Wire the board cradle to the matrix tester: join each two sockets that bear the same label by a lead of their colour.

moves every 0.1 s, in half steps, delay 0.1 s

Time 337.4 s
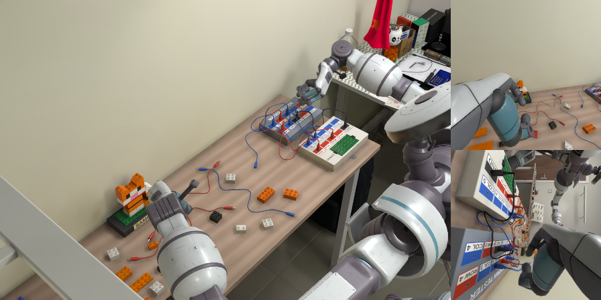C543 R565854706416554497497490401008t524539633i526579635m508554593e690839664 L462820538539582543574500433010t524463634i526420635m508446593e512788395

R469470453485518471500
R467478451483518472500e498480510
R466482450483518475500e495482510
R467486449480518478500e493488507
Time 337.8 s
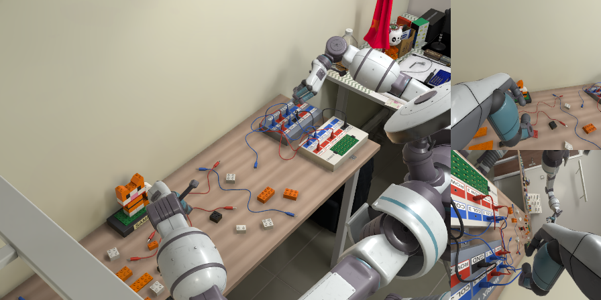C543 R558849697429571500481481404008t524539633i526579635m508554593e689834666 L462821537539582542574500433010t524463634i526420635m508446593e512788395

R467490451479520476500
R469494453477520478500
R468496456478520479500
R468500456478520479500
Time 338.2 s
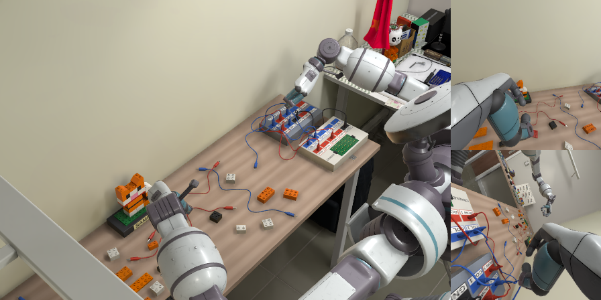C543 R552848686442582498463471412008t524539633i526579635m508554593e686833667 L462821537539582542574500433010t524463634i526420635m508446593e512788395

R468502456476522479500
R470504457476522479500
R472506460477522480500e487496504
R475506463477520480500e490494504
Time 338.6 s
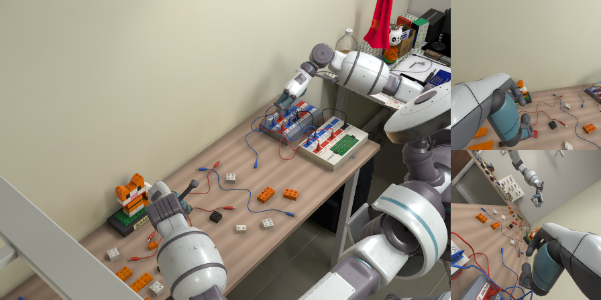C543 R546849677455589491445465424008t524539633i526579635m508554593e683833668 L462821537539582542574500433010t524463634i526420635m508446593e512788395

R476508465477520483500
R475510466475520482500
R474514465477522480500
R474514465477522480500
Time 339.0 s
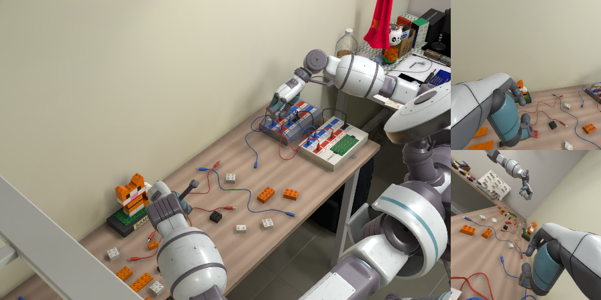C543 R541851669466592482429462440008t524539633i526579635m508554593e679833668 L462820537539582542574500433010t524463634i526420635m508446593e512788395

R476516468475522482500
R478518469474524480500
R479520471477524480500
R477522472477522480500e490498501
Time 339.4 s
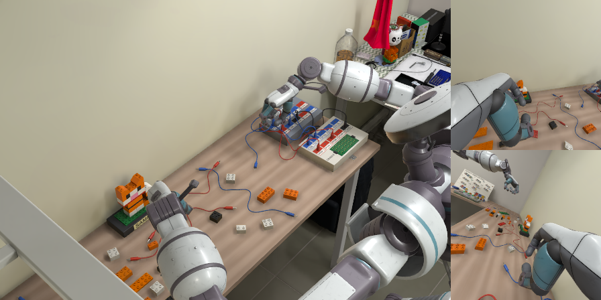C543 R536854662476592470415465460008t524539633i526579635m508554593e677834668 L462821537539582542574500433010t524463634i526420635m508446593e512788395

R479524473477522480500
R481526476477524480500
R484528476477524480500
R486528478478524482500
